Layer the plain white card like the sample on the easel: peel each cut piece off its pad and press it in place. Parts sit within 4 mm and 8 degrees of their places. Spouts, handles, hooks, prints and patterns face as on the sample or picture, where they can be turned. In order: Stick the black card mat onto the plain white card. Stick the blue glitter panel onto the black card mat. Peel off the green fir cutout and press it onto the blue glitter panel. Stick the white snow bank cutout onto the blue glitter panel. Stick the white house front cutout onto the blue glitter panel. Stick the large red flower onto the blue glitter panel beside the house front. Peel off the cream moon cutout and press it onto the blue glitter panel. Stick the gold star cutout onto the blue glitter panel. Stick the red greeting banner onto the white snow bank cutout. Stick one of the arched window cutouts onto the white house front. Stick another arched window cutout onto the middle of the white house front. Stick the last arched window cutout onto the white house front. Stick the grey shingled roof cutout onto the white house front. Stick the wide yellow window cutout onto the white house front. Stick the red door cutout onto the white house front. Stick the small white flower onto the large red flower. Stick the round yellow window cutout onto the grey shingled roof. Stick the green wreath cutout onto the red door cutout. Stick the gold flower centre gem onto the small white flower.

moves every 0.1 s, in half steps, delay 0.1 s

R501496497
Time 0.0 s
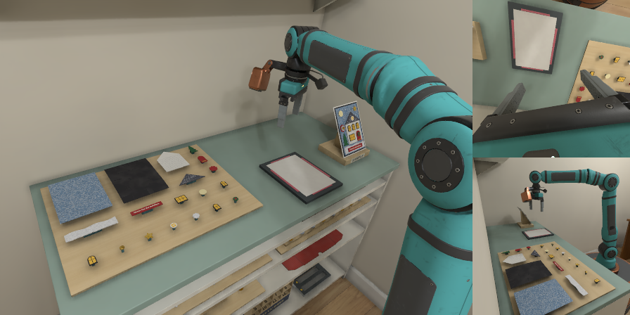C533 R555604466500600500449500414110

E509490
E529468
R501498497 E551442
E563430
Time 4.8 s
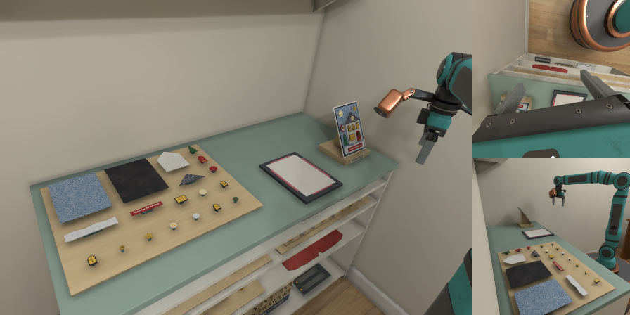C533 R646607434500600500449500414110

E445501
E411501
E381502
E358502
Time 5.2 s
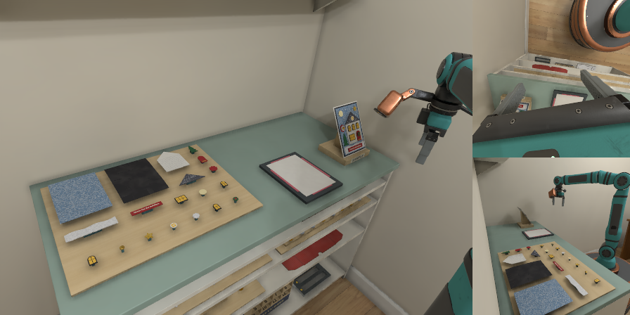C533 R646607434500600500449500414110

E344502
E340502
E347502
E363502
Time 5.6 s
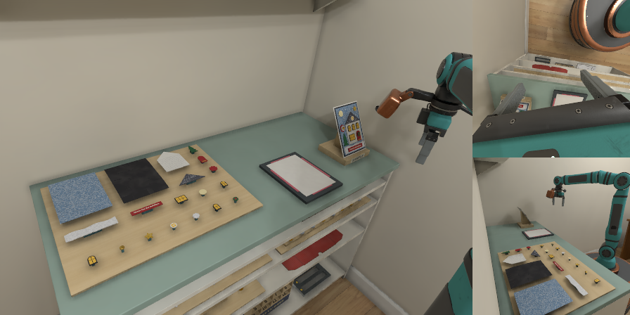C533 R646607434500600500449500414110

E389502
E422502
hold
hold
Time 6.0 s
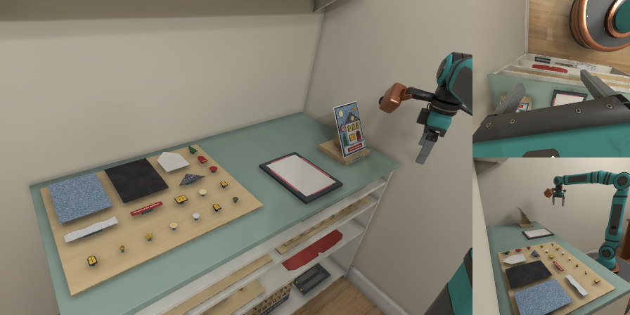C533 R646607434500600500449500414110

hold
hold
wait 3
E504502
E521510
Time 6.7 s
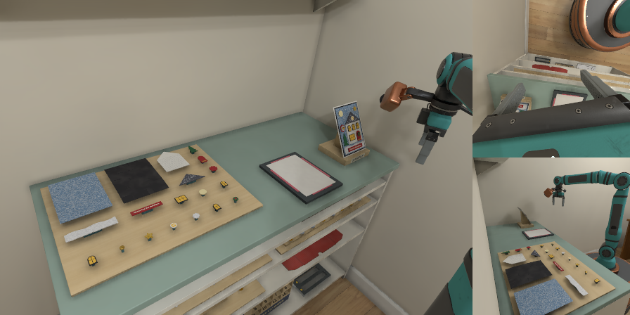C533 R646607434500600500449500414110

E550524
E584541
E615557
E638569
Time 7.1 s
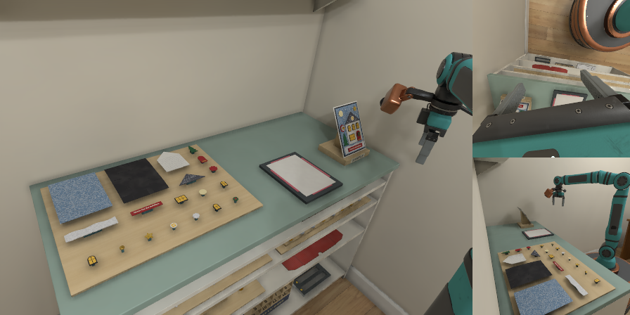C533 R646607434500600500449500414110

E652575
E654576
E646572
E626563
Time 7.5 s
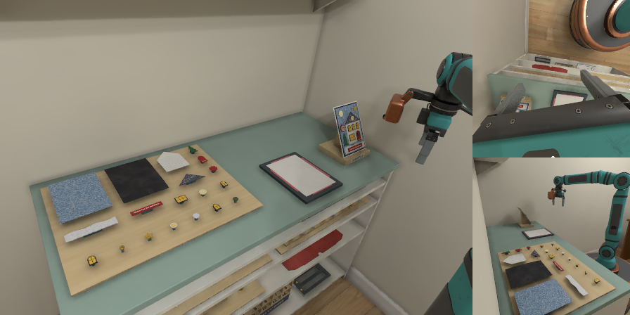C533 R646607434500600500449500414110

E597548
E561530
hold
hold
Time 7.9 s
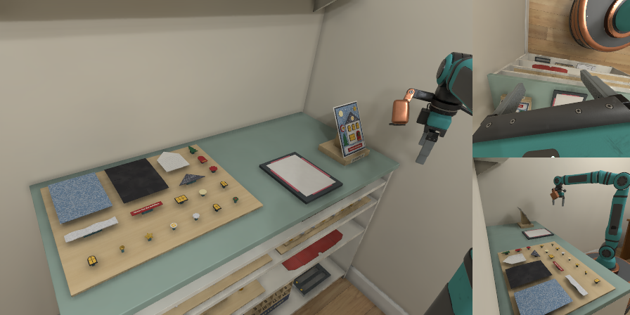C533 R646607434500600500449500414110

hold
hold
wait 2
R491498496501504502500
R476498495500510504500
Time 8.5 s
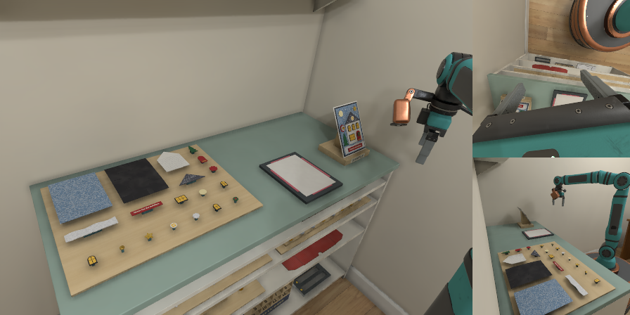C533 R646607434500600500449500414110

R450498495501518509500
R428496493498526513460
R405496492500530514460
R388496489500532517460
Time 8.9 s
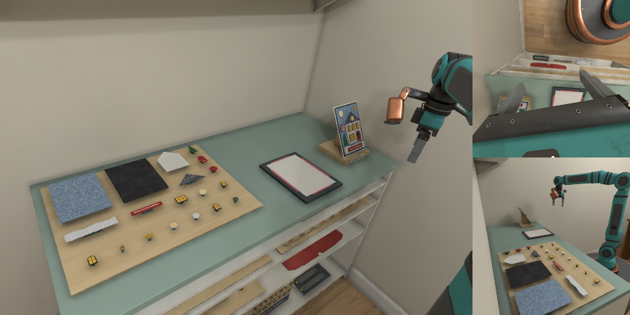C533 R638607433495600500440497420085

R378498491500532517460
R374498490499532518466
R373496490500532518500
R374496491499532517500
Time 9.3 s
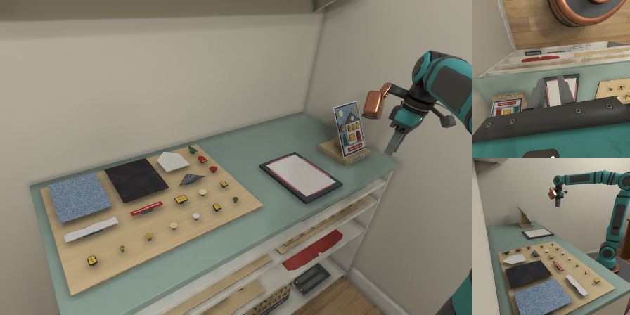C533 R621607432488599501429492431021

R376498491500532517500
R375498490501532517500
R375496492500532518500
R374496490500532518500
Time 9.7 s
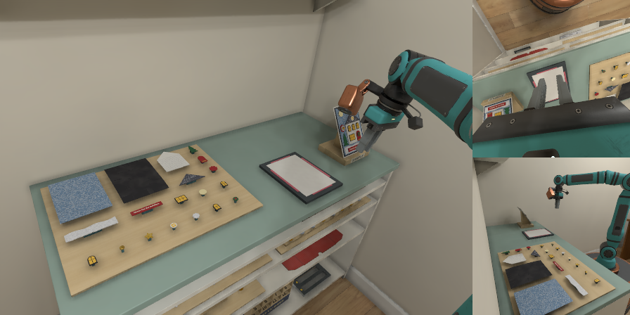C533 R598607431478598504417484447021

R376496492501534518500
R375496490500534517500
R375496490500534519500
R374496493499532518500
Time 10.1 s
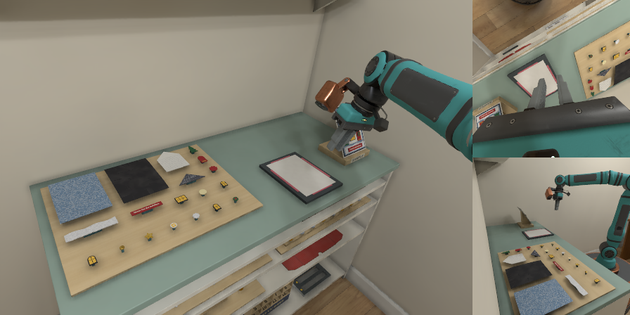C533 R580606430471595508411477461021

R374496493501532519500
R377496493500532518500
R376496493501532518500
R376496493500532517500
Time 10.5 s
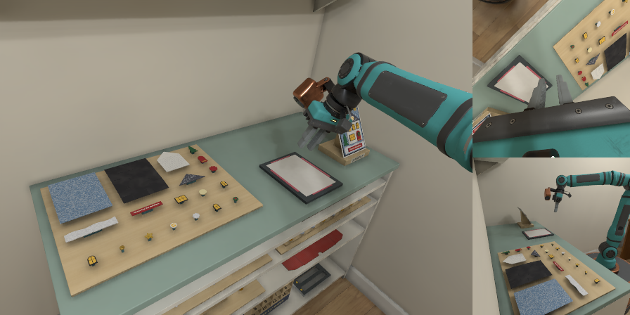C533 R559606429465592514408468478021

R375496493500532517500
R376496494500534519500
R375494495501534519500
R376496494500532518500
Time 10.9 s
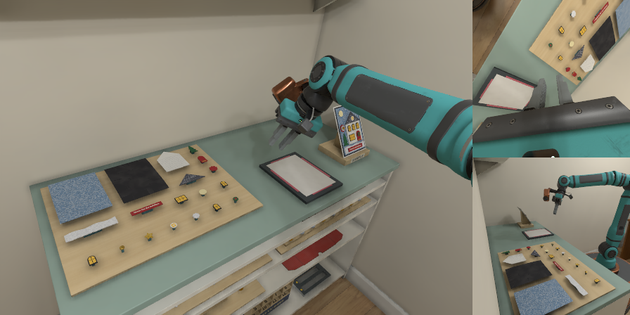C533 R536606428459589521409458498021

R377496494501532518500
R378498495499532518500
R376504494500532518500
R376516494501532518500
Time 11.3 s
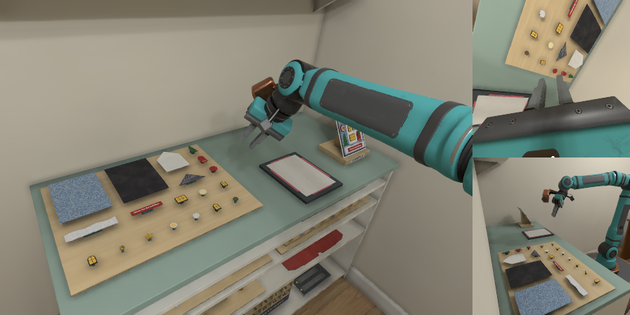C533 R516606428455585529415450514021

R376540494500532518500
R378562495501532518500
R377576495500532518500
R378580496501532518500
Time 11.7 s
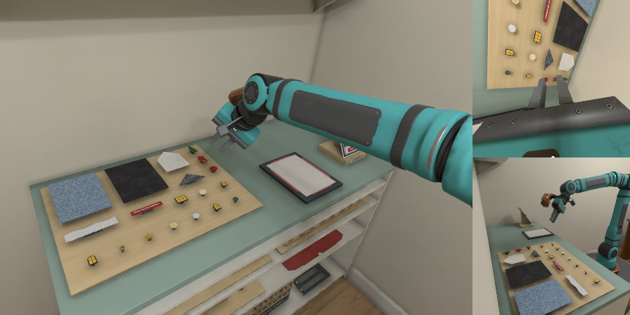C533 R498611427454581536422443528021

R378582494499532516500
R378582493500532516500
R379584492499532517500
R382584492501532517500
